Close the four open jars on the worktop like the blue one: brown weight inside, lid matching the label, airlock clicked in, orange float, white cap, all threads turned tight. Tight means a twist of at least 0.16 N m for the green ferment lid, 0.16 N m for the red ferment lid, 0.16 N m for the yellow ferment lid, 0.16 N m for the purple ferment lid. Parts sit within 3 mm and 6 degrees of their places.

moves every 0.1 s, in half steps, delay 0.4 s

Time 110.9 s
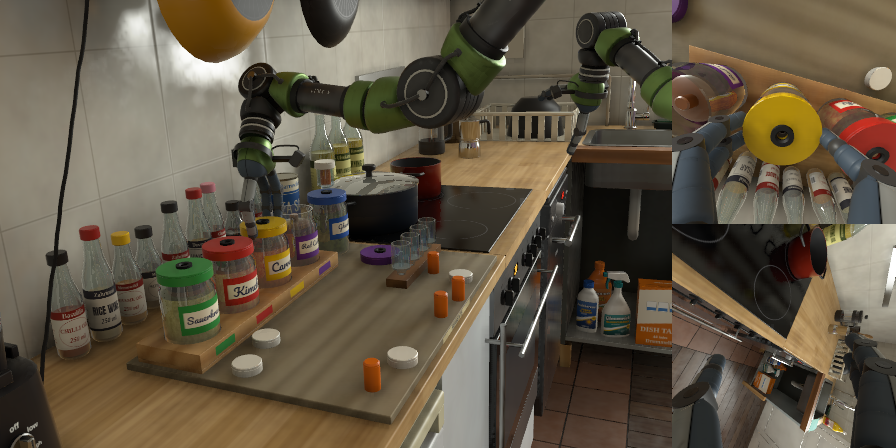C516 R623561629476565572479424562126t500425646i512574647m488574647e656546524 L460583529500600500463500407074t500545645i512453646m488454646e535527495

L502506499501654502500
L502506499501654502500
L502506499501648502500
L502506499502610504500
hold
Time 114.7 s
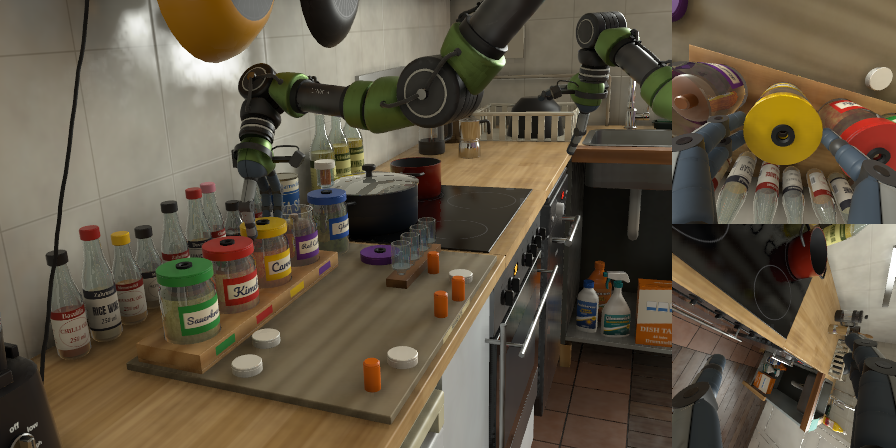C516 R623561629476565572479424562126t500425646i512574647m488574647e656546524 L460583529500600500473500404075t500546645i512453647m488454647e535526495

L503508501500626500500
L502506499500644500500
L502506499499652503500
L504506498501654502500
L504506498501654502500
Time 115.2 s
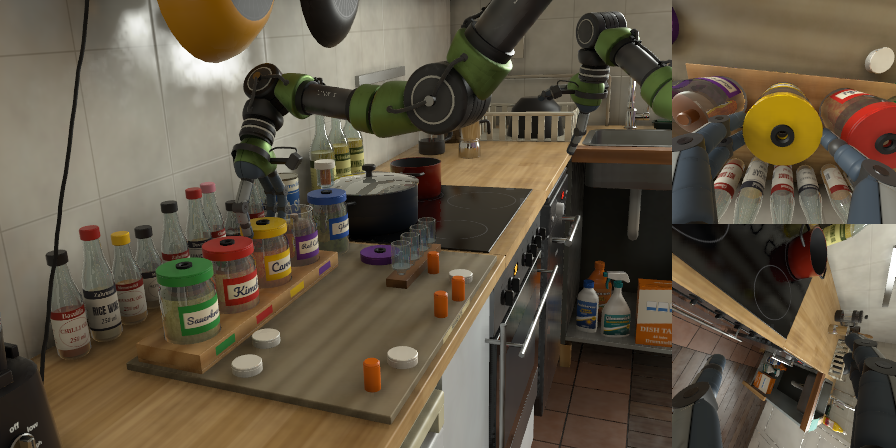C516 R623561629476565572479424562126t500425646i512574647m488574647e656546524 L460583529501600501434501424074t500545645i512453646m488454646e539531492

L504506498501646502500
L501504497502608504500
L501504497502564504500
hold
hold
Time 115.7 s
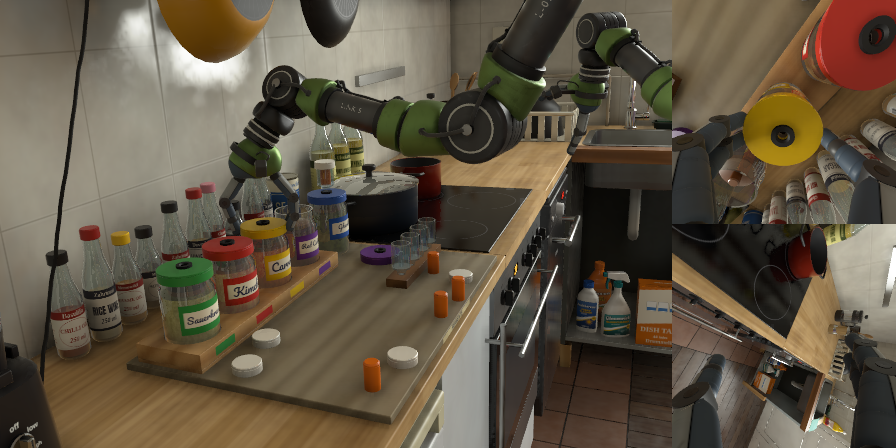C516 R623561629476565572479424562126t500425646i512574647m488574647e656546524 L460583530501600500401501514074t500545645i512454646m488455646e548539482

L501504497500504500500
hold
hold
L501500497t500482498i500515499m500514499
L501498497t500494500i500505500m500505500
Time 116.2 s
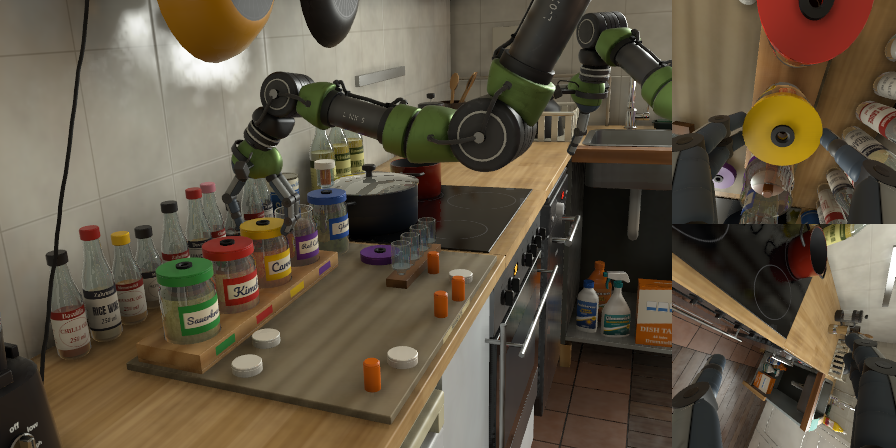C516 R624561629476565572479424562126t500425646i512574647m488574647e656546524 L460583530500600500405500532074t500545645i512453646m488454646e550540480

L501496497t500501500i500499500m500499500
L501496497500492500500t500502500i500498500m500498500
L503498496500454500500t500503500i500497500m500497500
L503498496500410500500t500504500i500496500m500497500
L503498496500374500500t500507500i500496500m500495500
L501498497500356500500i500498500m500497500
L498496501499350503500t500502500m500499500
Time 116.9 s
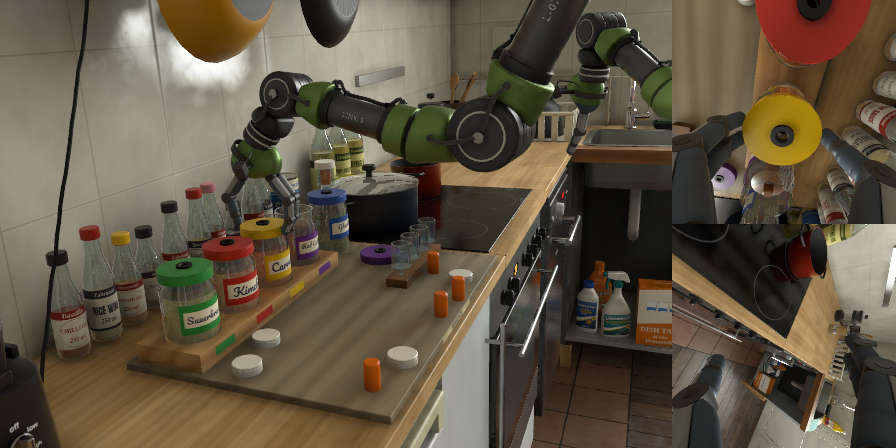C516 R623561629476565572479424562126t500425646i512574647m488574647e656546524 L460583530500600500405500531079t500547645i512451646m488452646e550540480

L498496501499348503500t500500501
L500496500497348504500
L499496498496354502500
L500496496496392502500
L500496496498436501500
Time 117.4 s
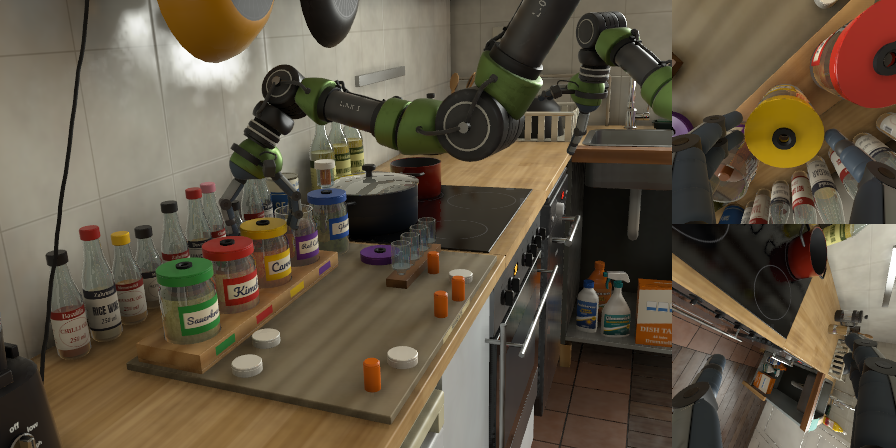C516 R623561629476565572479424562126t500425646i512574647m488574647e656546524 L460583529501600501418501442089t500554645i512447646m488448646e544535488

hold
hold
hold
hold
Lt500496500i500505500m500505500
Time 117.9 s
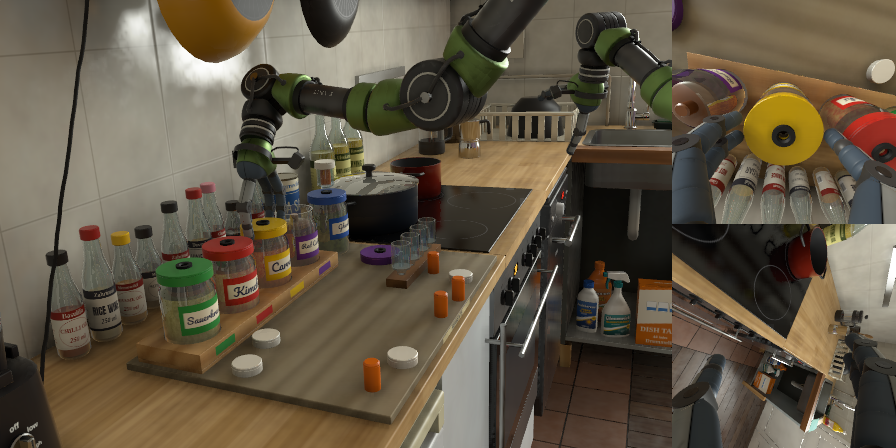C516 R623561629476565572479424562126t500425646i512574647m488574647e656546524 L460583529500600500472500404088t500553646i512447646m488448646e535527495

Lt500495500i500506500
Li500506500m500506500
Lt500495500i500506500m500506500
Lt500495500i500501500
Lt500499500i500501500m500501500
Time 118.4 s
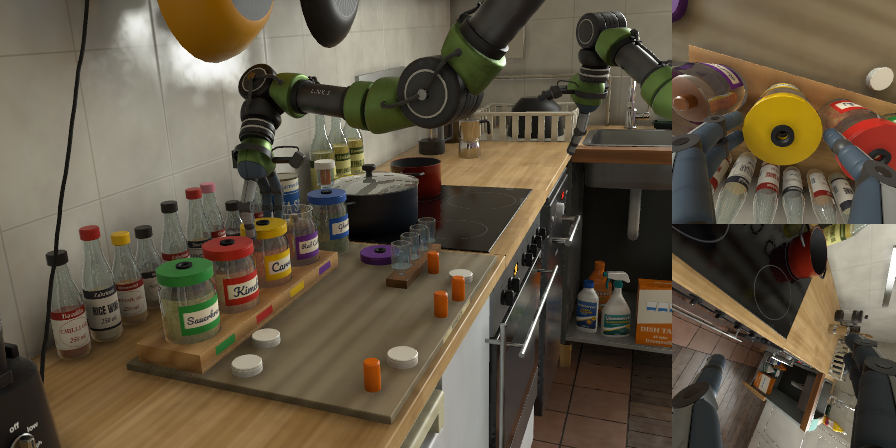C516 R623561629476565572479424562126t500425646i512574647m488574647e656546524 L460583529500600500473500404081t500550646i512452646m488452646e535527495

Lt500492500i500508500m500507500
Lt500483499i500515500m500514500
L502500499500506500500t500476497i500520499m500519499
L502510499500544500500
L502522499500590500500t500476496i500520498m500520498
L502524499500626500500
L504522498500646500500t500477497
L501520497498652501500
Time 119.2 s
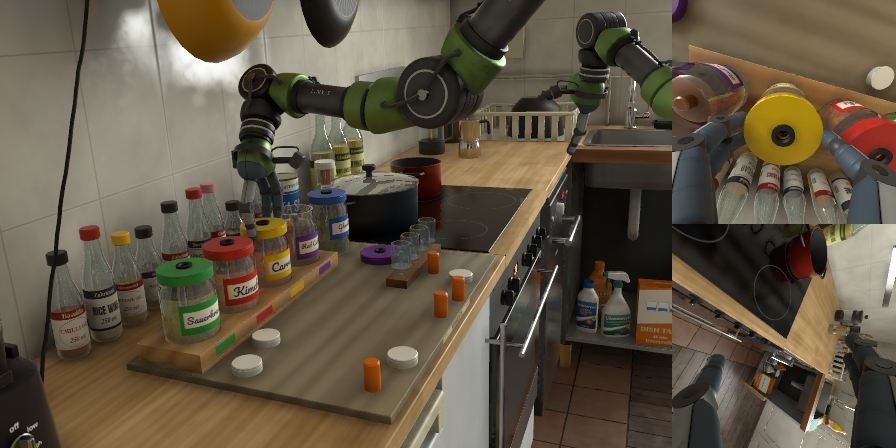C516 R623561629476565572479424562126t500425646i512574647m488574647e656546524 L460583529500600500469500405074t500546645i512454646m488455647e535527495

L501520497498654501500
L501518497499654503500
L501518497499646503500
L500518496502610504500
hold
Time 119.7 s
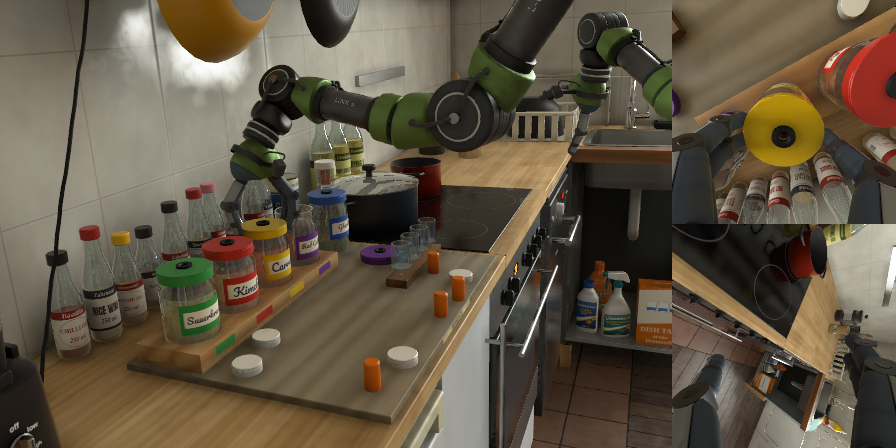C516 R624561629476565572479424562126t500425646i512574647m488574647e656546524 L460584530501600501406501466074t500546645i512455646m488455646e545536486

L498516496
hold
hold
hold
L501508497t500482498i500515499m500514499
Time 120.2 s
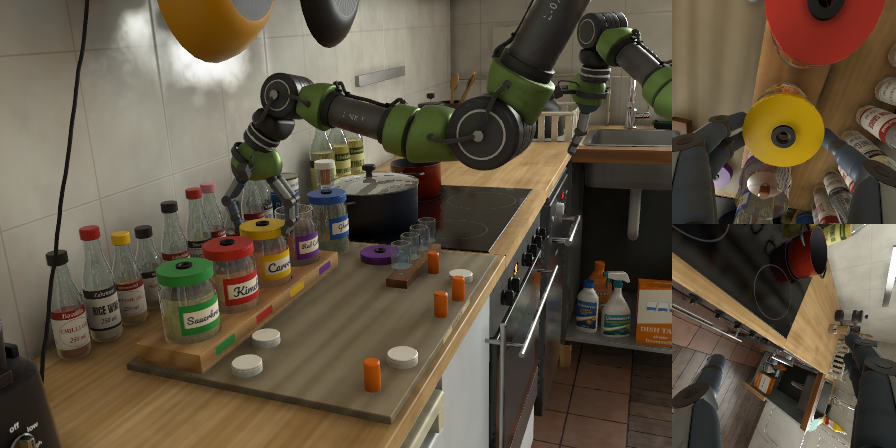C516 R624561629476565572479424562126t500425646i512574647m488574647e656546524 L460584530500600500405500530074t500546645i512454646m488455646e549540480

L501502497t500494500i500505500m500505500
L501500497t500501500i500499500m500499500
L501498497t500502500i500498500m500498500
L503486496t500503500i500498500m500498500
L505468497t500504500i500497500m500497500
L511446504500492500500t500508500i500493500m500493500
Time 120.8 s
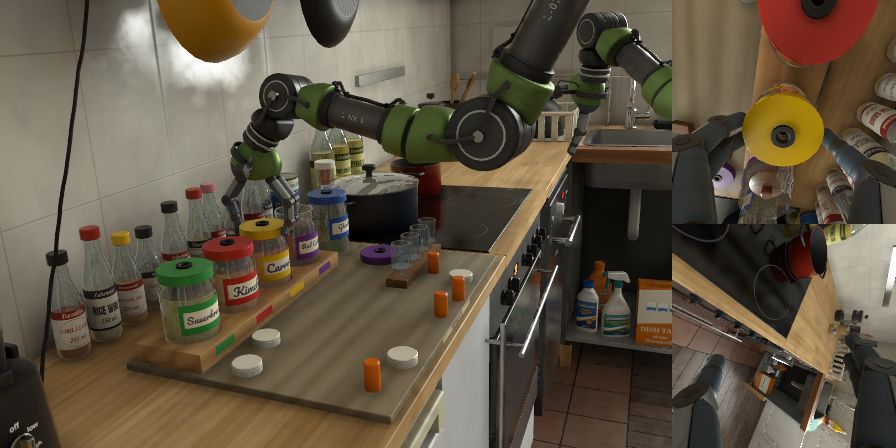C516 R623562629476565572479424562126t500425646i512574647m488574647e656546524 L459584530501600500405500531076t500547645i512452646m488454646e549540480

L521434512500480500500i500495501
L540438528500466500500t500504501i500498501m500496501
L557452539498458501500
L572468552498452501500
L581480559500450500500m500501500
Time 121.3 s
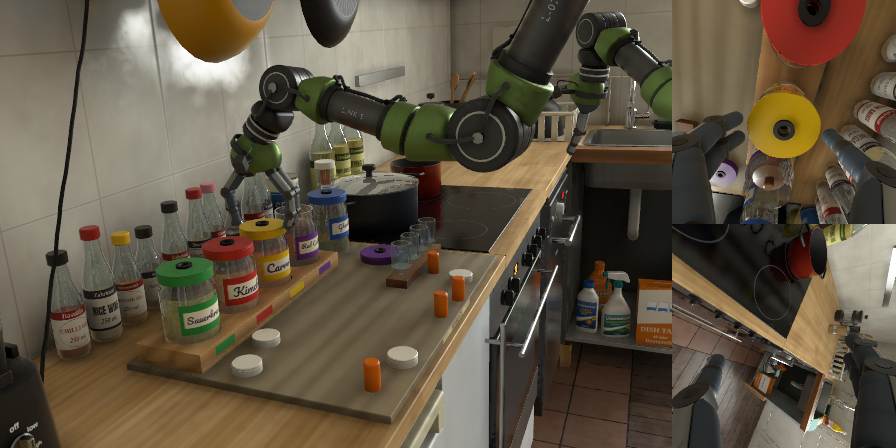C516 R623561629476565572479424562126t500425646i512574647m488574647e656546524 L461577530500600500404500527092t500555645i512445646m488446646e549540480

L590490563500448500500
L593500564500448500500
L594508566500448500500
L595516568500450500500
L595522568500450500500
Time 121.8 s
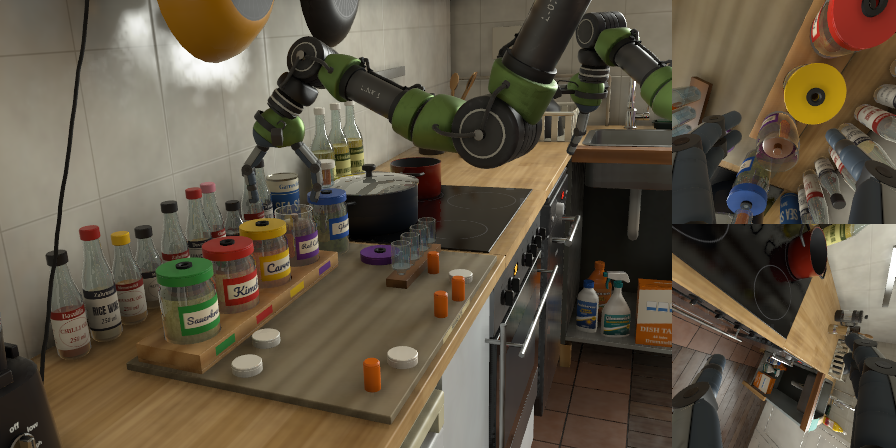C516 R623561629476565572479424562126t500425646i512574647m488574647e656546524 L473571540500600500400500499092t500556646i512446647m488446647e554540485

L596530567500450500500
L594538566499450498500
L593548564499448498500
L587560562500448500500
L584574560500448500500
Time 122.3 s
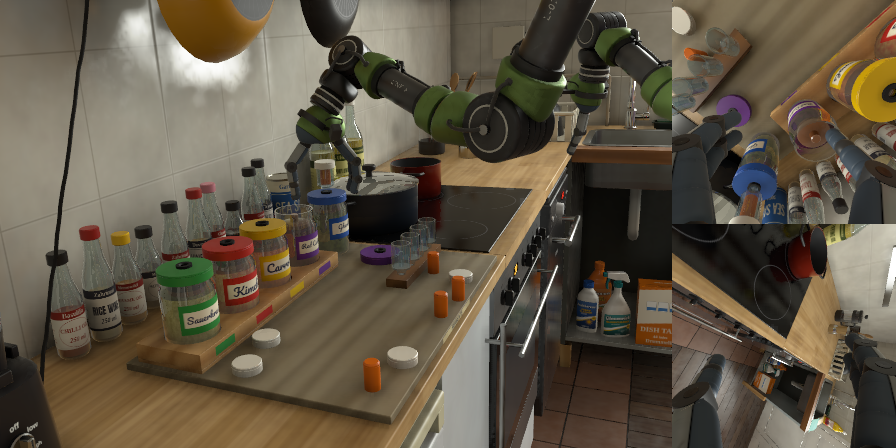C516 R623561629476565572479424562126t500425646i512574647m488574647e656546524 L491575553500600500406500465092t500556646i512446647m488446647e559540492

L573590551500452500500
L561600540502456499500
L541592525502466499500
L524572513502476499500
L511544504
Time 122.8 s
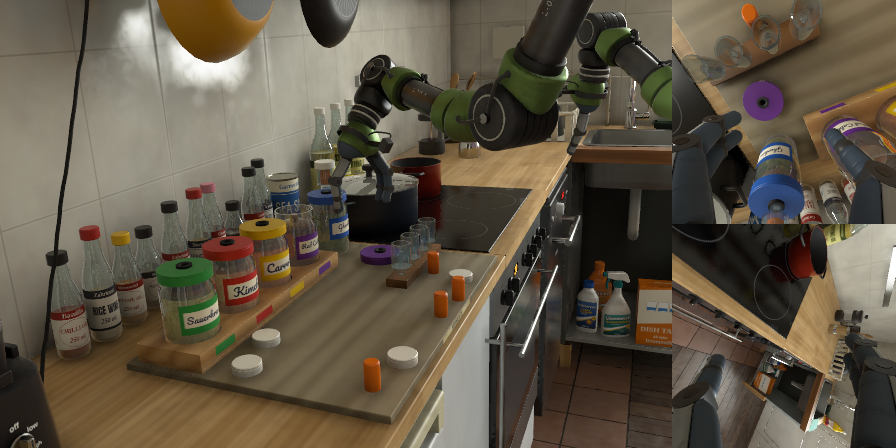C516 R623561629476565572479424562126t500425646i512574647m488574647e656546524 L508587565500600500423500436092t500556646i512446647m488446647e562537501

L504522500
hold
hold
hold
hold
